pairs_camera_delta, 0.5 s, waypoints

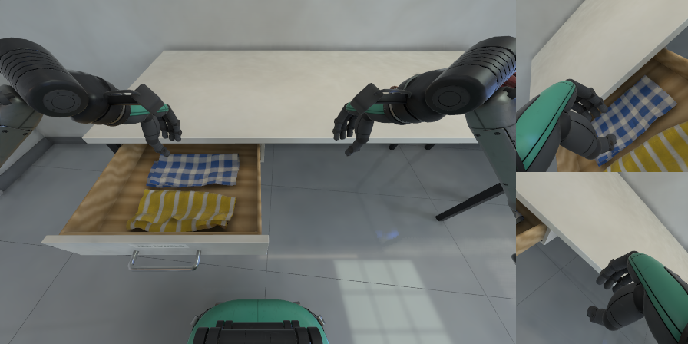R 204 -70 406, 0 59 81, -16 -80 58, 36, tips 15 21 125, 21 72 125, 4 72 125, -13 73 121, -28 75 109. L -207 -67 407, 0 60 80, -15 80 -59, 35, tips 15 -22 124, 21 -72 125, 4 -72 125, -12 -73 121, -27 -75 109. Base. Head 0 35. Camera 1151, 0 -61 -79

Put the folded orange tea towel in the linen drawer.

R: position x=+1 y=+0 z=+0 rotation rx=+0.0 ry=-0.1 rz=+0.0 grip=+1 thumb thumb_x=+0 thumb_y=+0 thumb_z=+0 index index_x=+0 index_y=+0 index_z=+0 middle middle_x=+0 middle_y=+0 middle_z=+0 ring ring_x=+1 ring_y=+0 ring_z=+0 little little_x=+0 little_y=+0 little_z=+0 | L: position x=+1 y=+0 z=+0 rotation rx=+0.0 ry=-0.1 rz=+0.1 grip=+1 thumb thumb_x=+0 thumb_y=+0 thumb_z=+0 index index_x=+0 index_y=+0 index_z=+0 middle middle_x=+0 middle_y=+0 middle_z=+0 ring ring_x=+0 ring_y=+0 ring_z=+0 | base forward=+22 left=-149 turn_left=+0.0
